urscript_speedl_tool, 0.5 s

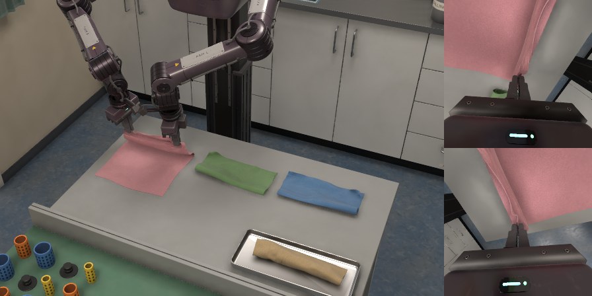R -330 1155 1575, 8 98 17, -64 19 -74, 2. L -163 1153 1499, 7 98 17, 15 -18 97, 2. Base. Camera 2069, -1 62 78, 100 1 0

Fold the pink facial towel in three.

speedl(in_tool([0.014, 0.057, 0.044, 0.09, -0.05, 0.51]), a=5) # right
rq_move(248) # right
speedl(in_tool([0.015, -0.055, 0.041, -0.12, -0.04, -0.51]), a=5) # left
rq_move(249) # left
set_base([0.000, 0.000, 0.000])
